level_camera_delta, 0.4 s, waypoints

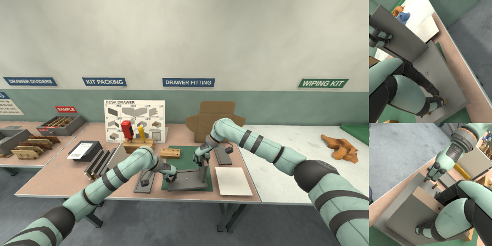R 82 493 351, 11 99 -13, -99 11 -5, 9, tips 12 24 105, 17 45 104, 4 47 103. L -64 561 310, 0 100 -3, -97 -1 -23, 0, tips 13 -30 104, 14 -46 105, 6 -38 53. Base. Camera 631, 0 59 81, 100 0 0

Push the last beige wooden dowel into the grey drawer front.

R500501500500500500491t502517495i500491496m500496498 L500504500500500500500t501493498i501506498m500500500 B500499500
